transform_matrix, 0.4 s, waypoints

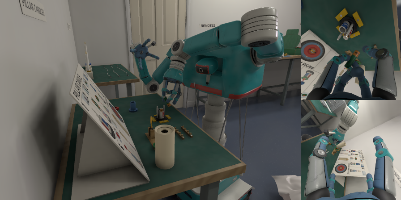R 409 -159 267, 35 93 -7, 90 -32 31, 126, tips 0 -73 123, 72 0 123, 0 72 123, -72 0 123. L 480 98 110, 47 9 -88, -88 10 -46, 14, tips 0 44 123, 11 0 125, 0 17 79, -11 0 125. Camera 941 646 366, -54 -77 -34, -82 58 -3
right matrix: -0.265 0.898 0.352 0.409 0.171 -0.316 0.933 -0.159 0.949 0.308 -0.070 0.267; gripper: 0.126; thumb: 0.000 -0.073 0.123; index: 0.072 0.000 0.123; middle: 0.000 0.072 0.123; ring: -0.072 0.000 0.123
left matrix: -0.051 -0.881 0.471 0.480 -0.991 0.104 0.087 0.098 -0.126 -0.462 -0.878 0.110; gripper: 0.014; thumb: 0.000 0.044 0.123; index: 0.011 0.000 0.125; middle: 0.000 0.017 0.079; ring: -0.011 0.000 0.125

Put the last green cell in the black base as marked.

right matrix: -0.266 0.897 0.353 0.409 0.172 -0.316 0.933 -0.159 0.948 0.309 -0.070 0.267
left matrix: 0.015 -0.629 0.777 0.473 -1.000 0.009 0.026 0.051 -0.023 -0.777 -0.629 0.108; index: 0.002 0.000 0.120; ring: -0.002 0.000 0.120
